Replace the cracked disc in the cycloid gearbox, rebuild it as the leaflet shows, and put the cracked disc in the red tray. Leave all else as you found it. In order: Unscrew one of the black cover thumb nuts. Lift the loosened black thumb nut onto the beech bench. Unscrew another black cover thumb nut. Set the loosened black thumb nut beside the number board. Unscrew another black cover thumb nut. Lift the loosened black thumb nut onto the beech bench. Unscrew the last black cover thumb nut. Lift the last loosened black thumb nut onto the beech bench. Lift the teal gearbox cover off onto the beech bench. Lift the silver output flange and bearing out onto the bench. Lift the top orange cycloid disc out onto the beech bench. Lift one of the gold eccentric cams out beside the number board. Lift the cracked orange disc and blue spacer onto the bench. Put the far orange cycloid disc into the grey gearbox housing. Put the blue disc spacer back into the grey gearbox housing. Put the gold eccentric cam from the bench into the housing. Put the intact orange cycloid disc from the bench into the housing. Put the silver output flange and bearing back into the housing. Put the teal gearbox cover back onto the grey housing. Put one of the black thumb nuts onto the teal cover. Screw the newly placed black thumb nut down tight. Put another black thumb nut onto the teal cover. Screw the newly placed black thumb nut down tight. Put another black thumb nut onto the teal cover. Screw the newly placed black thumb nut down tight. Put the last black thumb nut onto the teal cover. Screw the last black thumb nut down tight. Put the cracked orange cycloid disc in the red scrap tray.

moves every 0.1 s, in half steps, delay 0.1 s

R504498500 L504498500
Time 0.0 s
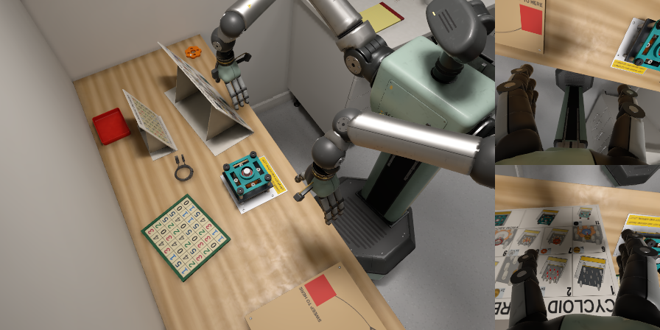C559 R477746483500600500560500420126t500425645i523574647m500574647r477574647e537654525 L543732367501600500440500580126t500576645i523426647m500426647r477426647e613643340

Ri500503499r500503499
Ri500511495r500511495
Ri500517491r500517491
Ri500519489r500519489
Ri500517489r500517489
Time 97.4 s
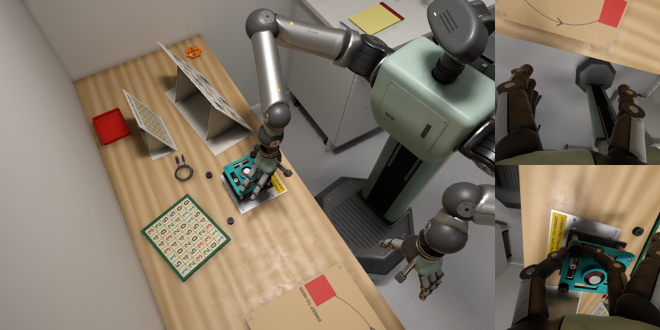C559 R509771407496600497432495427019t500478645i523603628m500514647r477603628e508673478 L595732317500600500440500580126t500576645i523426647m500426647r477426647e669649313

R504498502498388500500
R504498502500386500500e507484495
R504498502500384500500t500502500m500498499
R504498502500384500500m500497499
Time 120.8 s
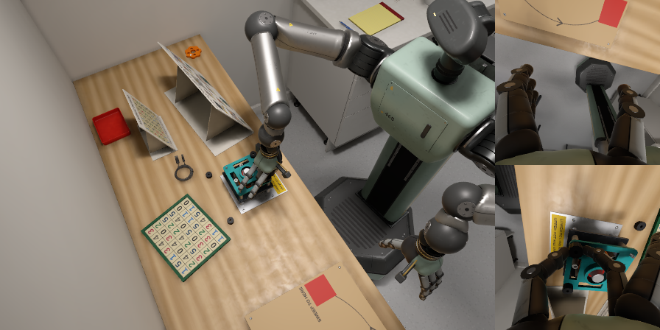C559 R510771407496600497433495426019t500478645i523603628m500515648r477603628e508675479 L595732317500600500440500580126t500576645i523426647m500426647r477426647e669650313

R504498502498384500500e506484501
R504500502500382500500
R504498502500382502500
R504498502500384500500e503490490
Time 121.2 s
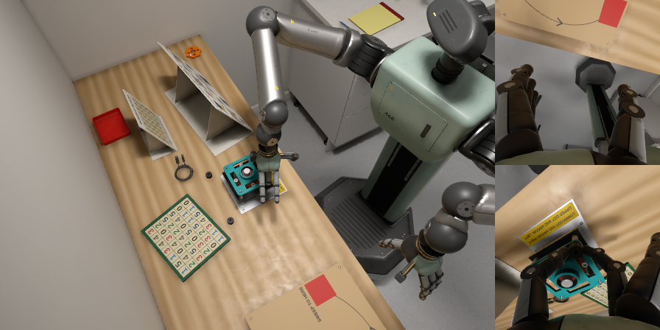C559 R510771407501600495513495401019t500478645i523603628m500515648r477603628e509672480 L595732317500600500440500580126t500576645i523426647m500426647r477426647e669650313

R504498502500382500500
R504498502500382500500
R504500504498382500500t500501500m500498499e501498486
R502498504498384500500t500502499m500497498
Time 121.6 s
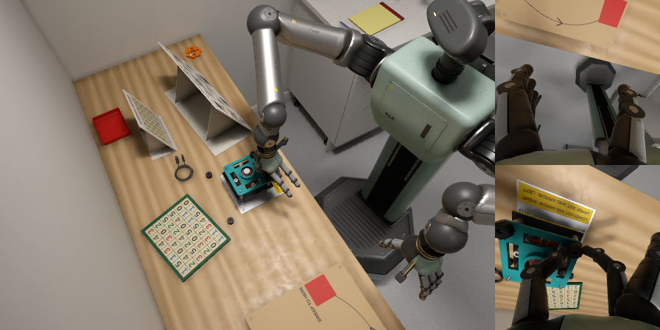C559 R510771407504600498584495446019t500478645i523603628m500515647r477603628e510669478 L595732317500600500440500580126t500576645i523426647m500426647r477426647e669650313

R502498504500382502500t500504498m500495497
R502500502500384502500t500506498m500493496e500498480
R502500502500384500500t500507498m500490496
R502498504500382500500t500508497m500489496
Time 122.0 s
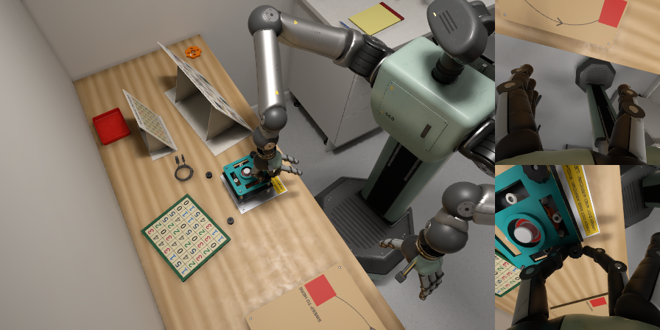C559 R510771408505600502596495529020t500477645i523603628m500515647r477603628e510668475 L595732317500600500440500580126t500576645i523426647m500426647r477426647e669650313

R502498504500382500500e503494484
R500498502500384500500
R500498502498382500500
R500498502498382500500e503494494
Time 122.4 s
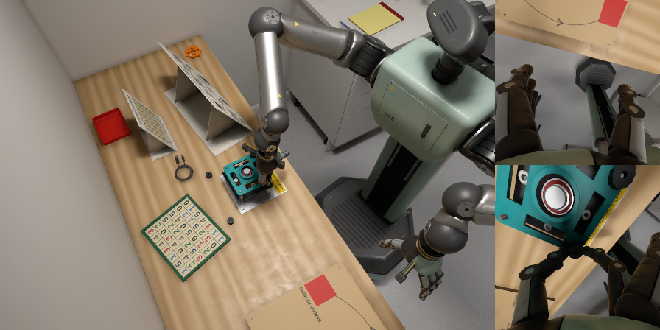C559 R510771408502600506539494592020t500477645i523603628m500515646r477603628e511667472 L595732317500600500440500580126t500576645i523426647m500426647r477426647e669650313

R500498502500384502500t500502501m500497500e496506498
R500498502500382502500t500503501m500495500
R502498500500386500500t500505501m500493500e500500502
R502498500500386500500t500506500m500490498
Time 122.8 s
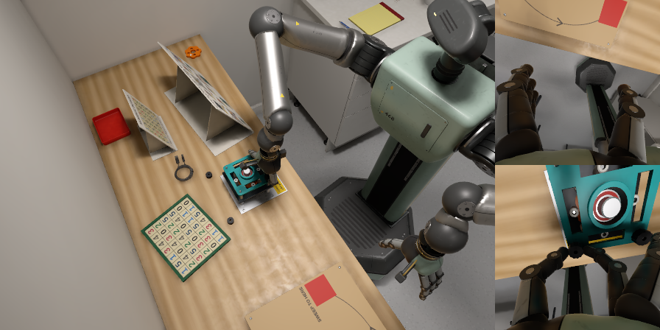C559 R510771408497600505454494588021t500477645i523603628m500516647r477603628e511666471 L595732317500600500440500580126t500576645i523426647m500426647r477426647e669649313

R500500500498384500500t500508499m500488497
R500500500498382500500t500508497m500486494
R502500502500392500500
R502500502500430500500
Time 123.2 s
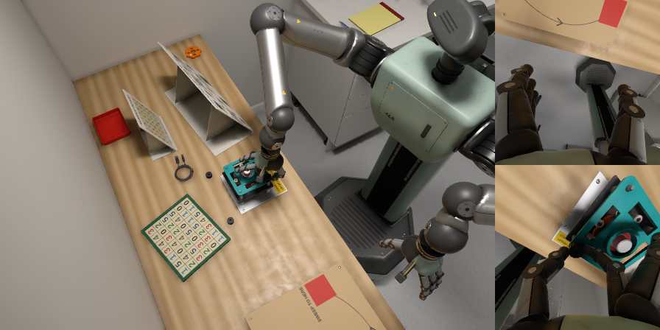C559 R509771408495600501403495523020t500478646i523603628m500516648r477603628e512664473 L595732317500600500440500580126t500576645i523426647m500426647r477426647e669650313

R502500502500474500500t500501498m500496497
R502500502500496500500t500501497m500494496
Rm500492495
Rt500502497m500489495
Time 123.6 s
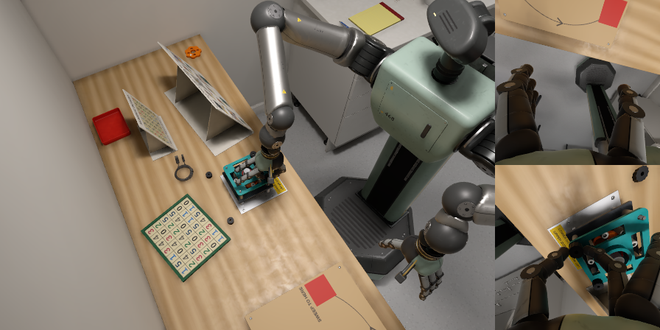C559 R509771408495600500400495492021t500478645i523603628m500516647r477603628e512664474 L595732317500600500440500580126t500576645i523426647m500426647r477426647e669650313

Rt500502498m500490496
Rt500501500m500497499
R504496502500508500500t500500501m500501501
R504494502500546500500m500502501
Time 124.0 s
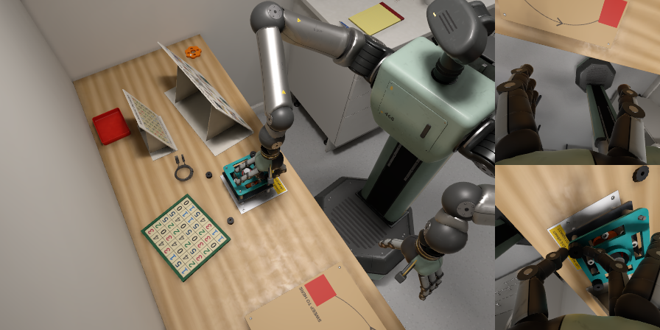C559 R509771408495600500400495492021t500477644i523603628m500516646r477603628e512664474 L595732317500600500440500580126t500576645i523426647m500426647r477426647e669650313

R502494502500588500500t500499500
R502494502500610500500m500501500
R502494502500612500500t500496500m500503499
R502496502500612500500t500494501m500508500e495512493
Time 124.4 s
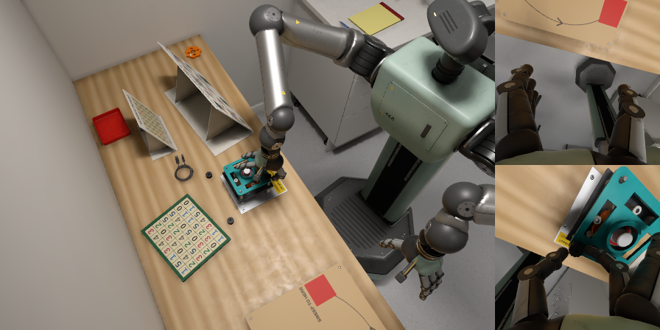C559 R510770408496600503416495554024t500476644i523603628m500518647r477603628e511666473 L595732317500600500440500580126t500576645i523426647m500426647r477426647e669650313

R502498502500610500500t500495501m500508500
R502498502500610500500t500498501
R502498502500612500500
R502498502500614500500e494516501
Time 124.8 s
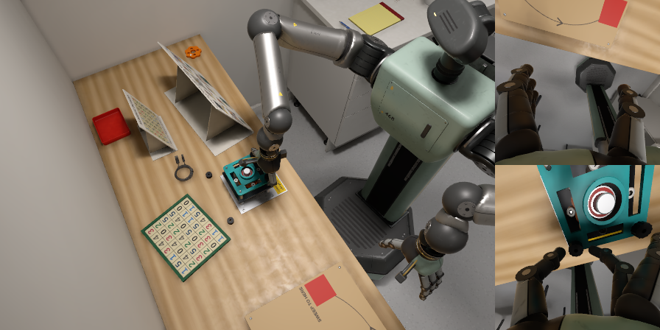C559 R510770408499600505483495598037t500472645i523603628m500526647r477603628e510670473 L595732317500600500440500580126t500576645i523426647m500426647r477426647e669650313

R504498502500614500500
R504498502500614500500e500500502
R504500500500612498500
R502498500500612498500e497508506
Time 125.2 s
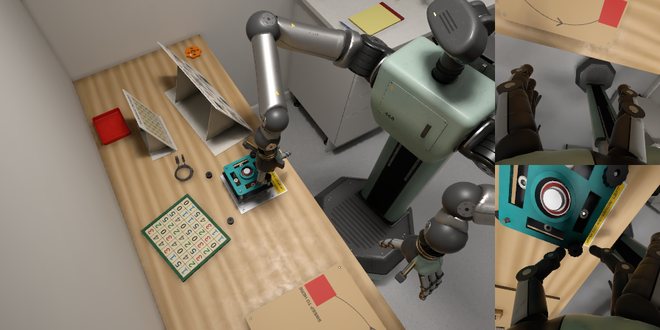C559 R510770408503600504563495578037t500472645i523603628m500526647r477603628e509672474 L595732317500600500440500580126t500576645i523426647m500426647r477426647e669650313

R502498500500612500500
R500498500502614500500
R502500500500612498500e499504508
R500498500500610500500e503492508
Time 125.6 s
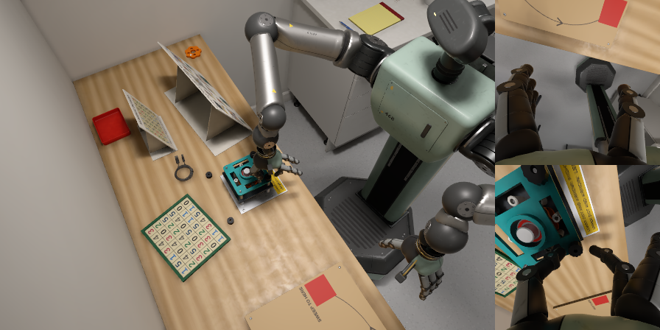C559 R510770408505600501600495505037t500472645i523603628m500526647r477603628e508675477 L595732317500600500440500580126t500576645i523426647m500426647r477426647e669650313

R502498502500612500500
R502498500500612500500
R500498500500614500500e495516508
R500498500500612500500e498506504
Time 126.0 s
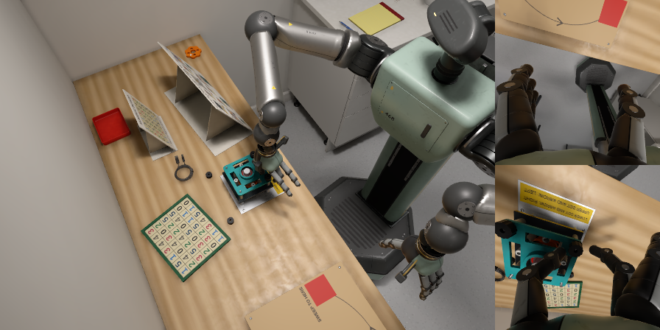C559 R510770407503600497571495430037t500472645i523603628m500526647r477603628e508676480 L595732317500600500440500580126t500576645i523426647m500426647r477426647e669650313

R500500502500614500500e502492500
R500502502500612498500
R500502500500612500500e498504496
R500504502500610500500e501496490
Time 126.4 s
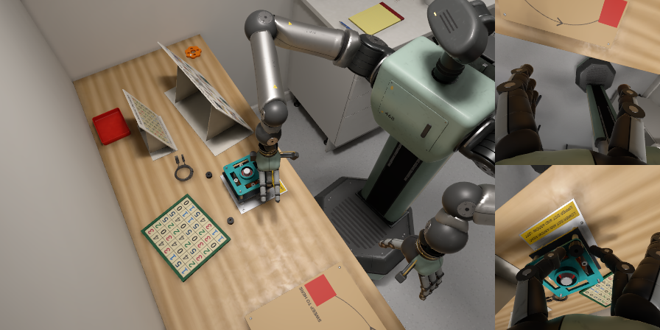C559 R510770407500600495494495400037t500472645i523603628m500526647r477603628e507676481 L595732317500600500440500580126t500576645i523426647m500426647r477426647e669649313

R500502502500604500500e503488488
R502502502500568500500
R502500502
hold
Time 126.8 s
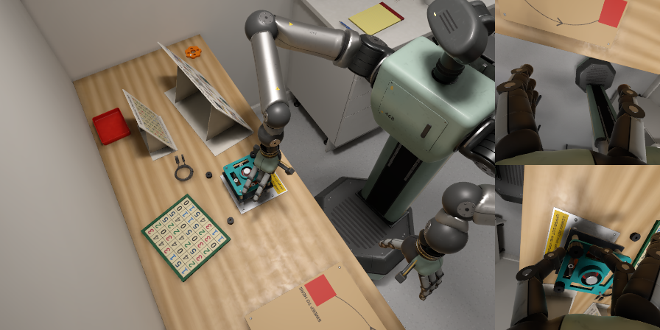C559 R510771407497600497438495421037t500472645i523603628m500526647r477603628e508675479 L595732317500600500440500580126t500576645i523426647m500426647r477426647e669650313

hold
Rt500507500m500496501
hold
hold
Rm500495500
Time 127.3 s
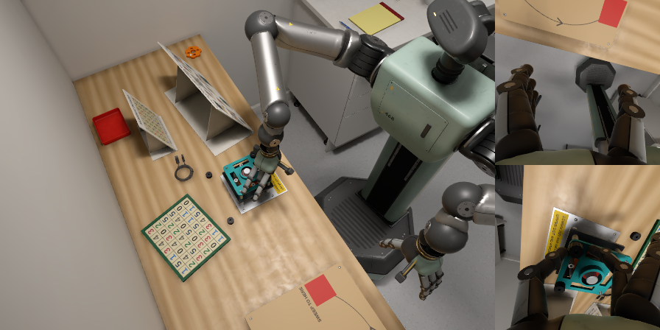C559 R510771407497600497439495421031t500476645i523603628m500524648r477603628e508675479 L595732317500600500440500580126t500576645i523426647m500426647r477426647e669650313

Rt500503499m500494499
Rt500504499m500494499
Rt500505499m500494499
Rt500505499m500495500
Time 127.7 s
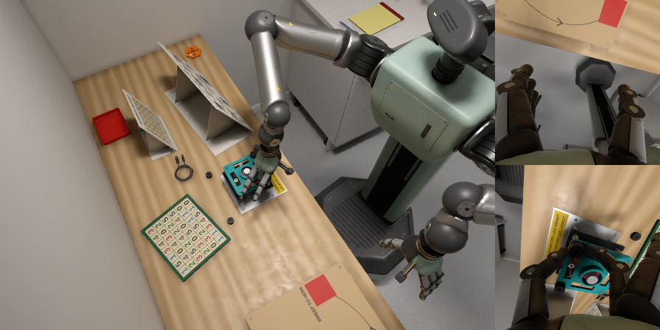C559 R510771407497600497439495421023t500478645i523603628m500518647r477603628e508675479 L595732317500600500440500580126t500576645i523426647m500426647r477426647e669650313

Rt500506499m500495500
Rt500506498m500494499
Rm500492498
hold
R502500500500494500500
R502498500500454500500t500506497
R502498500498412500500e504490502
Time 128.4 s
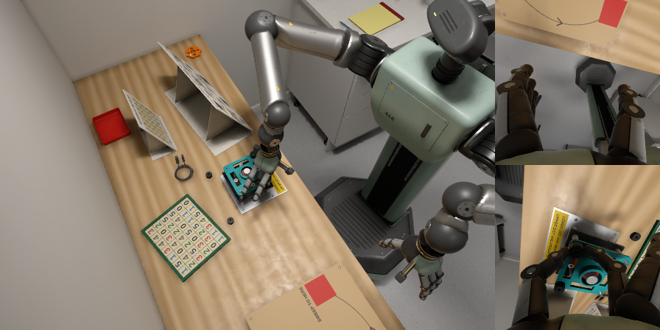C559 R510771407497600496440495420020t500479645i523603628m500516648r477603628e508675479 L595732317500600500440500580126t500576645i523426647m500426647r477426647e669650313

R502498500498392500500
R504498500500390500500
R504498500500386500500e505486490
R504498500500388500500
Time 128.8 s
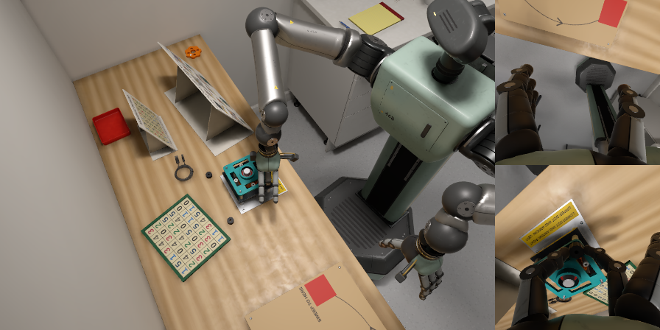C559 R510771407501600495509495401020t500479644i523603628m500516648r477603628e508673480 L595732317500600500440500580126t500576645i523426647m500426647r477426647e669649313

R504498500500388502500
R504498502500386500500e506482482
R504498502500386500500
R504498502500388500500e500500484
